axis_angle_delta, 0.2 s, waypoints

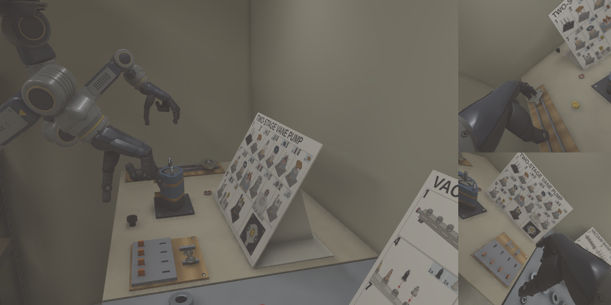R 351 -258 1046, 5 -3 -100, 98 20 4, 65, tips 15 -7 124, 15 102 125, 6 44 74, -10 40 66, -22 39 60. L 434 343 1068, 1 -1 -100, -100 0 -1, 81, tips 15 1 124, 24 -95 125, 6 -95 125, -10 -41 66, -21 -39 60. Base. Camera 383 -959 1308, 21 94 -27, 97 -22 -2

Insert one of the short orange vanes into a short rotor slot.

right position: -0.1 -0.3 -0.7; rotation: -0.18 -0.26 0.95 16.3; gripper: 5.2; thumb: 0.0 0.9 0.0; index: 0.0 -1.2 0.0; middle: 0.0 0.0 0.1; ring: 0.0 0.0 0.0; little: 0.0 0.1 0.0
left position: 0.0 0.0 0.0; gripper: 8.1; thumb: 0.0 0.0 0.0; index: 0.0 0.0 0.0; middle: 0.0 0.0 0.0; ring: 0.0 0.0 -0.1; little: 0.0 0.1 0.0
base: 0.0 0.0 0.0
